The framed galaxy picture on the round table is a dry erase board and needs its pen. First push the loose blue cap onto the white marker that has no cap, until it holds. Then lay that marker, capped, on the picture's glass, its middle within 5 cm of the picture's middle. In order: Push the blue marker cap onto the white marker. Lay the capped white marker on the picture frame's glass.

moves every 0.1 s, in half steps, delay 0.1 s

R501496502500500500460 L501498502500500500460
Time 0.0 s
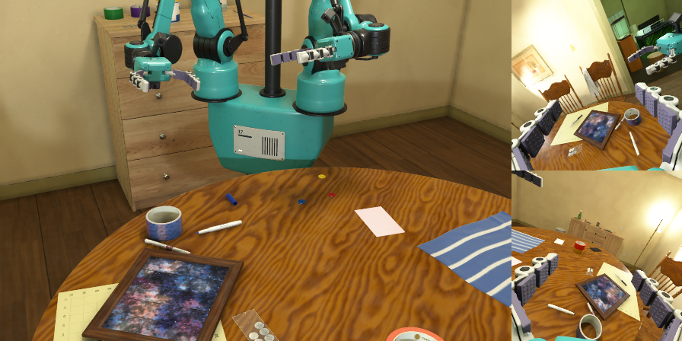C527 R451594549549507413414486450116e452515653 L516576543411507456459527587116e549510647

R503502503502500499460 L496504502502500499460
R509510505504498500460 L492514497504502498460
R521524508512496501460 L481534491510502493460
R535542513522492501460 L468560484517504490460
R550562518537490503470 L453588475529506482460
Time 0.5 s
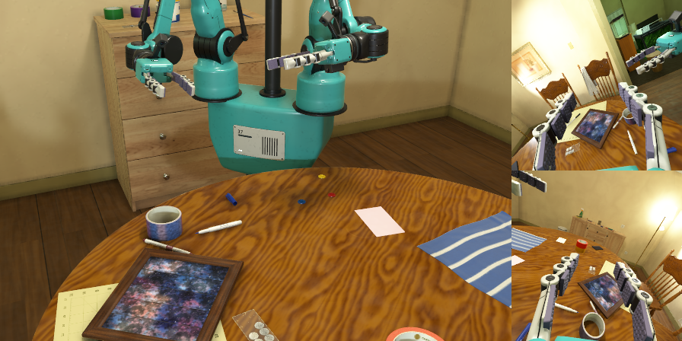C527 R454597549551511415415489448046e452515652 L513581541410511457460524589060e550510643

R561578522550488503500 L442610470540508473472
R569588525563490508500 L434624467548508465500
R570592527570492514500 L433630465552506456500
R571594529574498521500 L434632467552502450500
R569594530572504526500 L434632467548498442500
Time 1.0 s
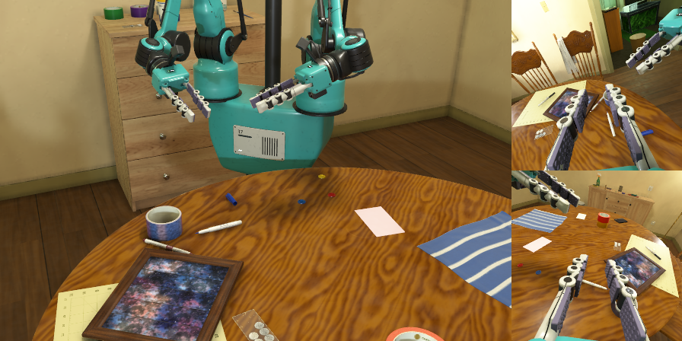C527 R467615553554546429419507442032e458513656 L501605535414542469468504595032e551512628

R568594528566514533500 L434632467540494439500
R565594527558520539500 L435632464533490438500
R561586527545524541500 L437624465522488443500
R555576523533522538500 L443612467514486449500
R544558519521520530500 L454588473506488462500
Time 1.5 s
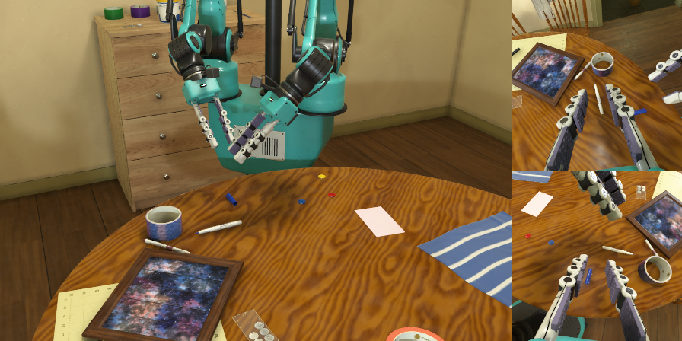C527 R479632558535578448412508453032e464512659 L489628528436574478463495593032e546515616

R533542513510514522500 L466564483501492473500
R520524510 L480538490
R511512506
hold
L498500501
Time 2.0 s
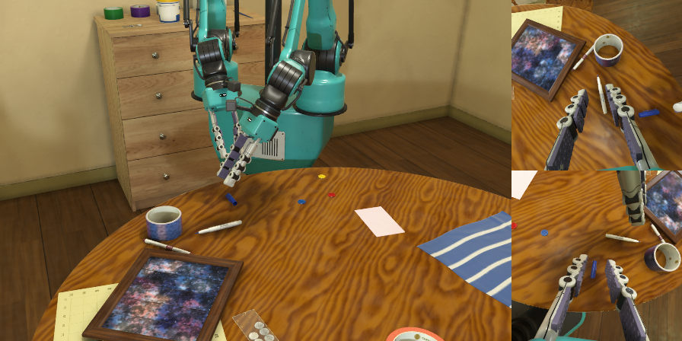C527 R484639559521584450408500461032e468513655 L484640525449583477459500591032e538519608

hold
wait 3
R499496503
R500494504 L500494504
L500492504
hold
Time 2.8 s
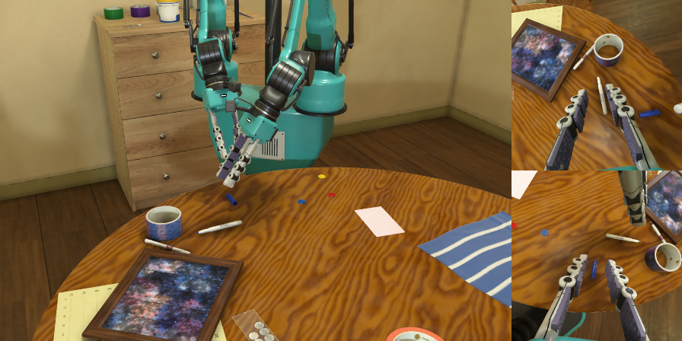C527 R484639560521584451408500461032e468513655 L483640525449583477459500591032e538519608

hold
hold
hold
R501502502 L501502502
R501514502e500518496 L501514502e498520496
R501534502e500536496 L501534502e498538496
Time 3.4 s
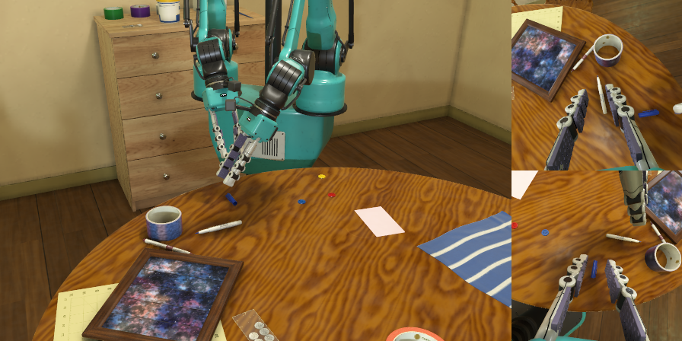C527 R484639560521584451408500461032e468513655 L483639525449583477459500591032e538519608

R501552502e500554491 L501552502e497554495
R499564503e500562487 L501562502e496562491
R499564503e500562485 L501564502e496564491
R499560503e500560491 L501560502e497562493
R499556503e499558494 L499556503e497560495
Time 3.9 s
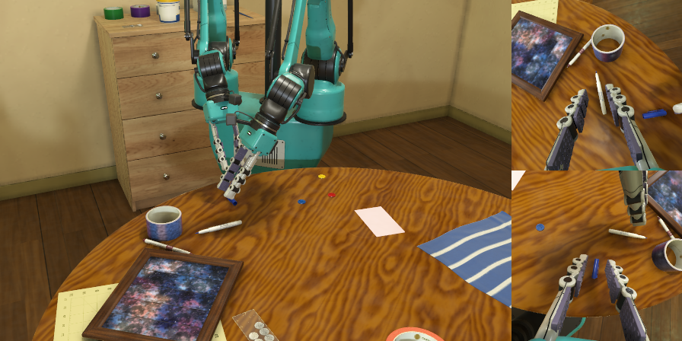C527 R484650560521584451408500461032e468524653 L484650525449583477459500591032e538530607

R501552502e500556500 L499552503e499558498
R501540502e500554513 L498540501e502552508
R500524500e500536513 L500524500e502536508
Re499520512 Le501520506
hold
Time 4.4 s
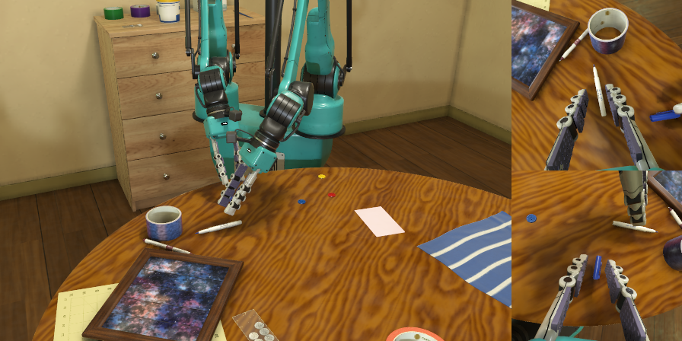C527 R484659560521584451408500461032e468533655 L483659525449583477459500591032e539539608

hold
R499500503500500500496 L499500503500498500496
R496504502 L498504501
R494510501 L496510502
R490524498 L493524499502498499500
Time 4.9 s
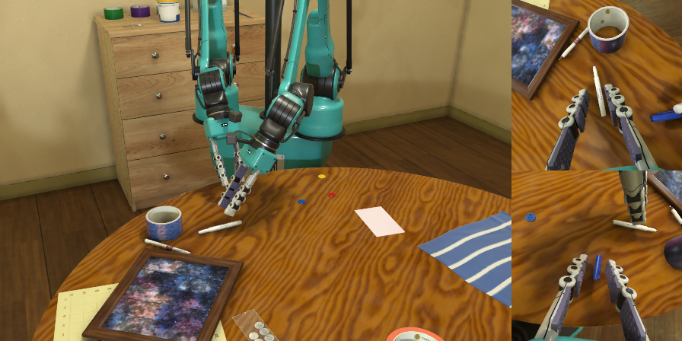C527 R484660560521584451408500461028e468533654 L483660525449583476458500591028e538539607

R488538499502498499500 L491538500
R489548501 L491548500
R491548500 L494548501
R495538503501500502500 L498540501
R499526503 L499528503
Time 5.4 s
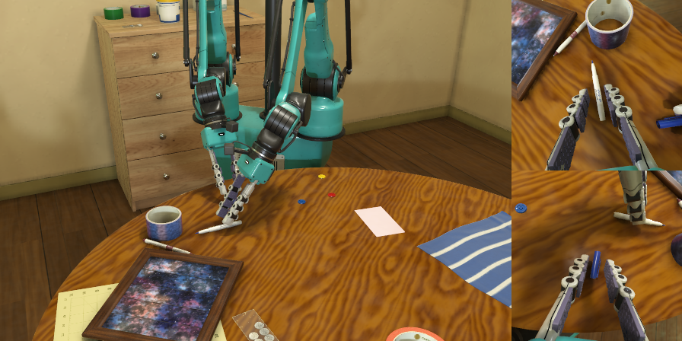C527 R482667559522585451408501460028e468536645 L482667525449583477458500591028e536542602

R499514503 L501514502
hold
hold
hold
R501498502
